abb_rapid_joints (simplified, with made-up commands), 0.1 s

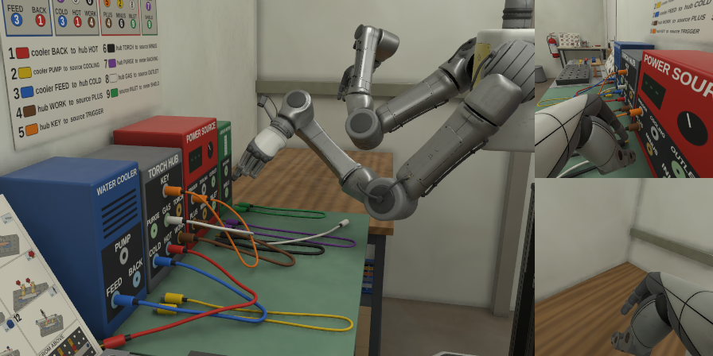R joints 57 -5 49 131 -42 -116 6, 505 -442 293, 37 21 -91, 43 -90 -3, 18, tips 15 27 134, 16 75 136, 7 47 80, -11 43 71. L joints 36 -1 -20 91 -37 -109 116, 700 187 163, 59 0 -81, 2 -100 2, 8, tips 16 -33 134, 17 -67 135, 7 -47 81, -11 -44 72. Torso joints 740. Base. Camera 330 1410 507, 22 -94 -27, -97 -23 0
T_ROB_R: MoveAbsJ [56.9,-5.0,49.0,130.9,-41.7,-115.8,5.9], v10, fine, tool0;
T_ROB_R: g_MoveTo 17.6;
T_ROB_R: Set_thumb [14.8,27.4,133.8];
T_ROB_R: Set_index [16.4,75.4,135.5];
T_ROB_R: Set_middle [6.7,46.9,80.3];
T_ROB_R: Set_ring [-10.5,43.3,71.3];
T_ROB_L: MoveAbsJ [35.5,-0.6,-20.0,91.4,-37.2,-108.7,115.6], v10, fine, tool0;
T_ROB_L: g_MoveTo 7.5;
T_ROB_L: Set_thumb [15.7,-33.5,134.5];
T_ROB_L: Set_index [16.5,-67.5,135.2];
T_ROB_L: Set_middle [7.2,-47.0,80.7];
T_ROB_L: Set_ring [-10.8,-43.8,71.8];
Set_torso [739.7];
Set_base [0.0,0.0,0.0];

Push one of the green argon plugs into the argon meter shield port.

T_ROB_R: Set_thumb [14.6,27.5,133.8];
T_ROB_R: Set_index [16.0,75.5,135.9];
T_ROB_R: Set_middle [6.7,47.0,80.0];
T_ROB_R: Set_ring [-10.5,43.3,71.1];
T_ROB_L: MoveAbsJ [38.2,-1.5,-27.5,88.8,-34.2,-113.2,123.4], v300, fine, tool0;
T_ROB_L: Set_thumb [15.5,-33.2,134.5];
T_ROB_L: Set_index [16.5,-67.1,135.6];
T_ROB_L: Set_middle [7.1,-46.9,80.7];
T_ROB_L: Set_ring [-10.8,-43.8,71.9];
